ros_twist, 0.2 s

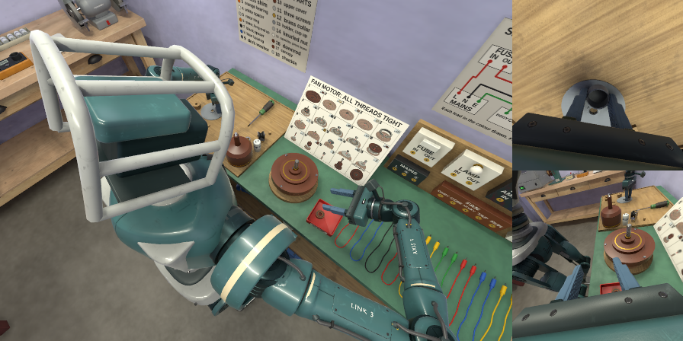R 374 -230 211, -17 85 -50, 98 20 0, 55. L 525 501 28, 0 0 -100, -61 -79 0, 37. Base. Camera -10 -288 928, 36 37 -85, 67 -74 -3

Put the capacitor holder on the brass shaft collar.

right_twist: {linear: {x: 0.000, y: 0.000, z: 0.000}, angular: {x: 0.00, y: 0.00, z: 0.00}}
right_gripper: {position: 0.055}
left_twist: {linear: {x: 0.000, y: -0.001, z: 0.044}, angular: {x: 0.00, y: 0.00, z: 0.00}}
left_gripper: {position: 0.029}
cmd_vel: {linear: {x: 0.000, y: 0.000}, angular: {z: 0.00}}
